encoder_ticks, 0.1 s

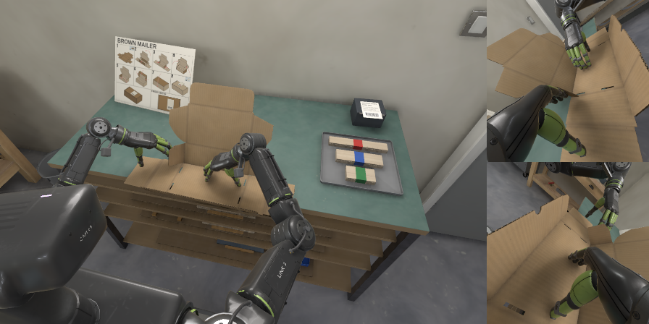R joints 69 20 -54 68 88 -83 -51, 552 -49 816, 1 1 -100, 1 100 1, 96, tips 15 -12 123, 21 106 124, 4 106 125, -13 107 121, -28 104 102. L joints 53 33 -22 77 79 -86 -43, 574 215 846, 8 -16 -98, -45 87 -18, 96, tips 15 12 123, 22 -105 124, 4 -106 125, -13 -107 122, -28 -104 102. Torso joints 278. Base. Camera -10 -272 1564, 66 17 -73, 23 -97 -2
2829,2273,1436,2817,3053,1109,1472,96,15,-12,123,21,106,124,4,106,125,-13,107,121,-28,104,102,2647,2424,1802,2928,2942,1073,1564,96,15,12,123,22,-105,124,4,-106,125,-13,-107,122,-28,-104,102,278,0,0,2048

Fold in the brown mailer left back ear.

2831,2262,1411,2800,3031,1097,1482,96,15,-12,123,21,106,124,2,102,127,-13,106,122,-28,105,102,2607,2444,1782,3068,2881,1118,1743,96,15,12,123,22,-106,124,4,-106,125,-13,-107,122,-28,-105,103,277,0,0,2048
